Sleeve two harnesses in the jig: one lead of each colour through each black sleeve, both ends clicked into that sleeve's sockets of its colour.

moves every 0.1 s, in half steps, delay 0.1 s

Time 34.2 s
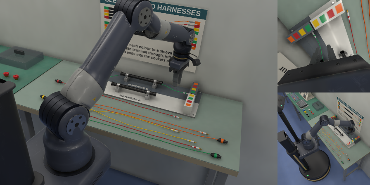C534 R548654501499600499443499418025e499560445

R374490506501558502500
R376498506501558502500
R377500507500558500500
R375502508500560500500
R374502506501560502500
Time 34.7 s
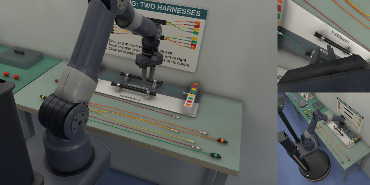C534 R514653503500600499408500460025e481548442

R378502505501558502500
R376500506501560502500
R377500507501560502500
R377502507501558502500
R377502507501558502500
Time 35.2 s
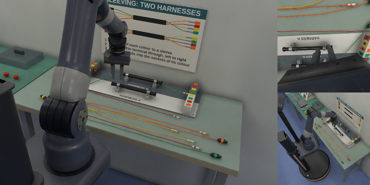C534 R480654505500600500401500515025e465542440

R377502507501558502500
R379504507501558502500
R385508506501556502500
R391510506501552502500
R406512505501544502500
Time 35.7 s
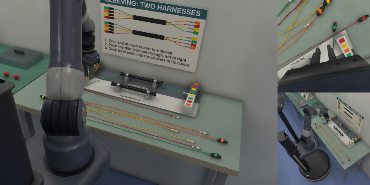C534 R447656507501600500423501563025e452542441

R427512504501536502500
R450508504501526502500
R471504502501514502500
R487502500501506502500
R497500499
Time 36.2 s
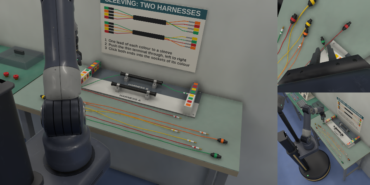C534 R432658508501600500441500581025e444544444

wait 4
R504500499
hold
hold
hold
R500510496500502500500
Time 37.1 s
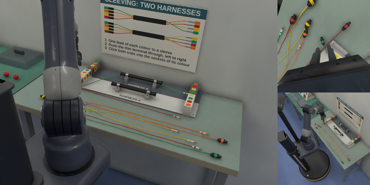C534 R432658508500600500441500581025e444544444

R500524494
R500540494502502499500
R500550496502502499500
R502550495
R501542497
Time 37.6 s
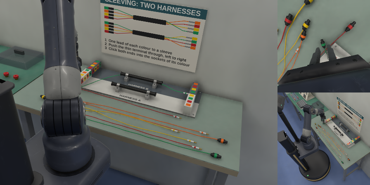C534 R432667507501600500443500582025e443547448

R502528499
R502514499
R502504499
hold
hold
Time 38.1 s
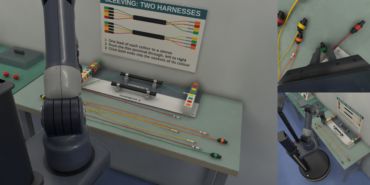C534 R432674507501600500443500582025e442550453

R501498497500500500475
hold
hold
hold
hold
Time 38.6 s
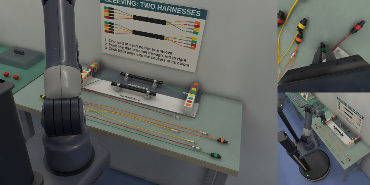C534 R432674507501600500443500582015e442550452

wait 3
R502488499
R502474499
R502454499
R505440502502502499500
R516434515506512498500
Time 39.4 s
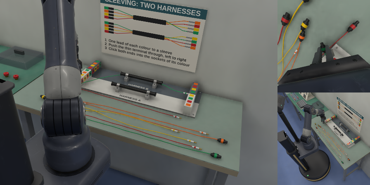C534 R432666507501600501443500582015e443548449

R532442529510522498500
R550458550518534497500
R563476566525544497500
R572492580530550500500
R574502585532552501500
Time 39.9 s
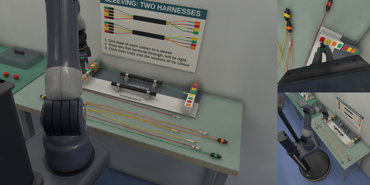C534 R444655520505599515469487594015e447544445

R570508591536554504500
R561510590534552506500
R554516587533548509500
R548520583531542510500
R534526568524530508500
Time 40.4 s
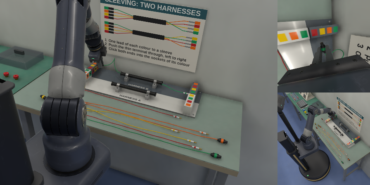C534 R461659544513591540516459590015e453551454

R521530556517520506500
R508530538510510503500
R502526523504504500500
R498516511
R498508505
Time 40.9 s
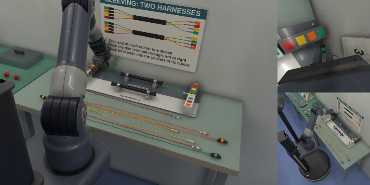C534 R465666556516587547529450582015e454560464

hold
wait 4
R499498498
hold
hold
hold
